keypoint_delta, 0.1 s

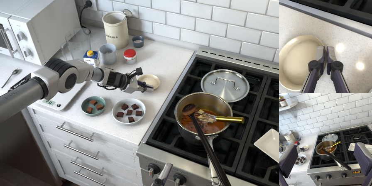R 64 558 321, 37 7 92, 90 22 -38, 96. L -31 1034 1046, 77 59 23, 8 26 -96, 3. Camera 1976, -5 71 70, 100 7 0

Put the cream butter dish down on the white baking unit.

R500500500500500500500500500 L500502500499498505500501496
